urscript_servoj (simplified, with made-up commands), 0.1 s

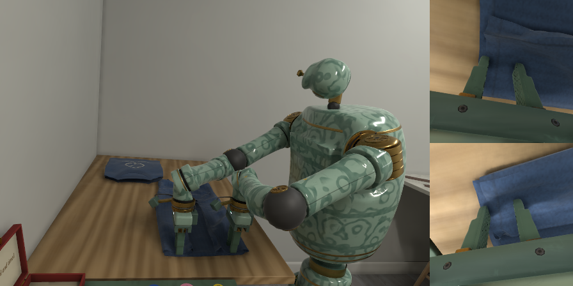R joints 70 -12 -63 48 84 -113 -91, 541 63 817, 0 0 -100, 0 -100 0, 33. L joints 80 23 -98 116 94 -103 128, 375 51 817, 8 0 -100, 0 -100 0, 34. Torso joints 288. Base. Camera 658 964 1319, -20 -96 -19, -98 18 11
right: servoj([1.2265, -0.2103, -1.1013, 0.8331, 1.4732, -1.9712, -1.5927])
right: rq_move(179)
left: servoj([1.3903, 0.4030, -1.7042, 2.0236, 1.6457, -1.7894, 2.2254])
left: rq_move(177)
set_torso([0.288])
set_base([0.000, 0.000, 0.0000])

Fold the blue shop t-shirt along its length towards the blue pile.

right: servoj([1.2230, -0.2079, -1.1030, 0.8349, 1.4701, -1.9672, -1.5948])
right: rq_move(186)
left: servoj([1.3860, 0.4030, -1.7051, 2.0196, 1.6399, -1.7865, 2.2213])
left: rq_move(186)
